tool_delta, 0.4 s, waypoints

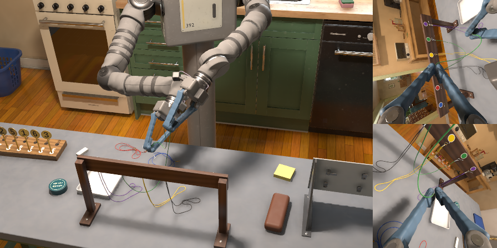R -177 990 1202, -47 47 -75, -64 -76 -8, 1. L -99 859 1143, -60 52 -61, 42 85 31, 0. Camera 1965, -3 60 80, 100 5 0

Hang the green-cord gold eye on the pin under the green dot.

R489550513479517403499 L503543540509493497500
